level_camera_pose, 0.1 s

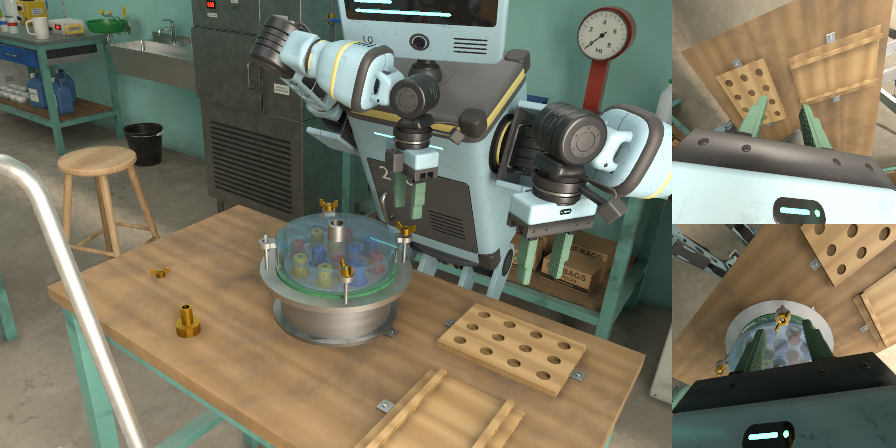R 141 449 1012, 1 100 0, 41 -1 -91, 51. L 302 429 740, -1 100 0, -94 -1 -35, 46. Base. Camera 1522, 1 43 90, 100 -1 0
R535612503501600500541499409051 L576607435499600500406499465046 B500500500

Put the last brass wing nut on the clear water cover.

R535612503501600500574500432051
